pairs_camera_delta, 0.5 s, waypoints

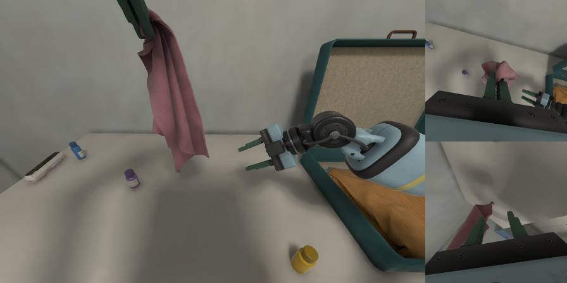R 102 50 426, -73 37 57, 34 92 -17, 49. L -127 -208 262, 0 27 96, 100 0 0, 4. Base. Head 0 34. Camera 522, 0 -83 -57

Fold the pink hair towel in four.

R: position x=-20 y=-6 z=+7 rotation rx=-14.4 ry=+1.5 rz=+16.1 | L: position x=+0 y=+0 z=+0 rotation rx=-0.7 ry=+0.0 rz=-0.1 grip=-2 | base forward=+0 left=+0 turn_left=+0.0
